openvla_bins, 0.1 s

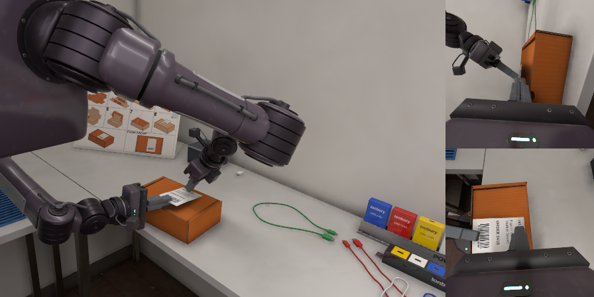R -95 111 1046, -48 64 60, 58 -29 76, 0. L -154 141 974, 75 -8 66, -14 95 28, 0. Base. Camera 1387, 8 -93 -37

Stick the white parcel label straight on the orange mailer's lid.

128 131 129 128 128 128 7 128 128 128 128 128 128 1 128 128 128
